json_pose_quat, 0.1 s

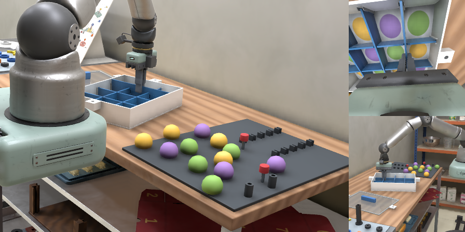R 574 370 52, 0 0 -100, 95 32 0, 3. Base. Camera -456 -892 499, 65 69 -31, 74 -66 8
{"arm": {"position": [0.574, 0.370, 0.052], "rotation": [0.001, 0.582, 0.813, 0.000], "gripper": 0.003}, "base": [0.000, 0.000, 0.000]}

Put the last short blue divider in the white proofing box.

{"arm": {"position": [0.574, 0.369, 0.040], "rotation": [0.001, 0.582, 0.813, -0.001], "gripper": 0.000}}
